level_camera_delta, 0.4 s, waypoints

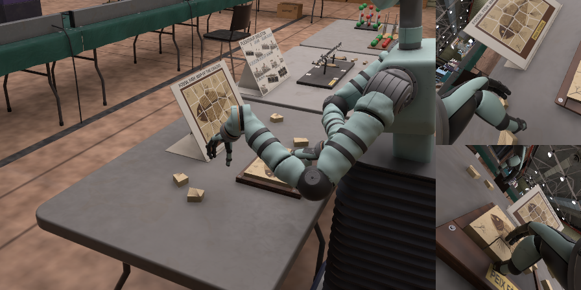R 275 731 1314, -18 96 23, -83 -27 48, 46, tips 12 11 104, 18 70 106, 4 70 105. L 21 668 1276, 0 100 0, 67 1 -74, 56, tips 13 -5 105, 18 -73 105, 3 -74 106. Base. Camera 771, 1 44 90, 100 -2 0

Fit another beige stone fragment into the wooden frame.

R496500502500500499509t501492500i500501500m500501500 L500500501500500500499t500500500i500500500m500500500 B500499500
